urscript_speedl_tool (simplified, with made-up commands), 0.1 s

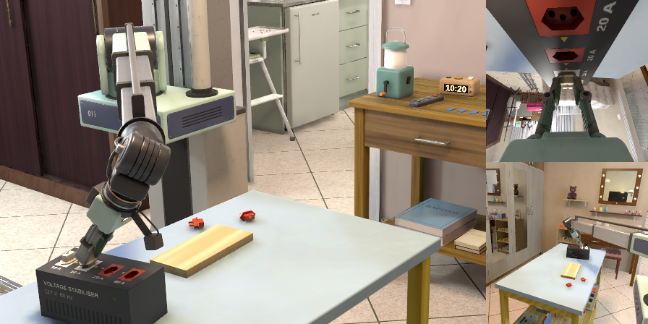R -292 566 1310, -51 81 28, -49 0 -87, 22. Base. Camera 686, -1 30 95, 100 4 0

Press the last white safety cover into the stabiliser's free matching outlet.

speedl(in_tool([0.022, 0.001, 0.036, 0.00, 0.00, 0.00]), a=5)
rq_move(254)
set_base([0.000, 0.000, 0.00])
